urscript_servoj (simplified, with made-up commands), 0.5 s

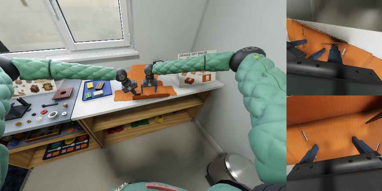R joints 96 33 -111 99 92 -71 58, 786 -92 795, 1 0 -100, -13 99 0, 110. L joints 97 38 -111 111 96 -46 74, 720 21 827, 5 -45 -89, -10 89 -45, 0. Torso joints 581. Base. Camera 146 -4 1345, 73 -4 -68, -6 -100 0
right: servoj([1.6765, 0.5735, -1.9410, 1.7311, 1.5972, -1.2404, 1.0037])
right: rq_move(1)
left: servoj([1.6917, 0.6713, -1.9386, 1.9313, 1.6805, -0.8108, 1.2932])
left: rq_move(255)
set_torso([0.581])
set_base([0.000, 0.000, 0.0000])

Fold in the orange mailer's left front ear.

right: servoj([1.6663, 0.5723, -1.9446, 1.7289, 1.5941, -1.2318, 0.9907])
right: rq_move(0)
left: servoj([1.6828, 0.6472, -1.9486, 1.9578, 1.6294, -0.7851, 1.3620])
set_base([0.000, 0.000, 0.0001])
